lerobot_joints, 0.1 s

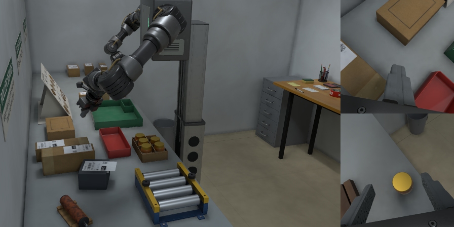R joints 9 79 -55 103 -74 -52 46, 184 -681 951, -18 -61 -77, -96 29 -1, 75. L joints 51 38 -88 115 -36 -42 -98, 446 90 975, 36 -45 -81, -78 -62 0, 0. Torso joints 946. Base. Camera 423 1664 1570, -24 -91 -35, -97 24 4
{"right_j1.pos": 8.6, "right_j2.pos": 79.2, "right_j3.pos": -55.2, "right_j4.pos": 102.8, "right_j5.pos": -74.5, "right_j6.pos": -52.3, "right_j7.pos": 45.5, "right_grip.pos": 68, "left_j1.pos": 51.4, "left_j2.pos": 37.7, "left_j3.pos": -88.4, "left_j4.pos": 115.1, "left_j5.pos": -35.6, "left_j6.pos": -41.9, "left_j7.pos": -97.7, "left_grip.pos": 0, "t1.pos": 946.3, "forward.pos": 0.0, "left.pos": 0.0, "turn_left.pos": 0.0}

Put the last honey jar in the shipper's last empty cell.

{"right_j1.pos": 8.8, "right_j2.pos": 79.0, "right_j3.pos": -55.1, "right_j4.pos": 102.8, "right_j5.pos": -74.9, "right_j6.pos": -52.1, "right_j7.pos": 45.6, "right_grip.pos": 68, "left_j1.pos": 51.4, "left_j2.pos": 37.7, "left_j3.pos": -88.4, "left_j4.pos": 115.1, "left_j5.pos": -35.7, "left_j6.pos": -41.9, "left_j7.pos": -97.7, "left_grip.pos": 0, "t1.pos": 946.3, "forward.pos": 0.0, "left.pos": 0.0, "turn_left.pos": 0.0}
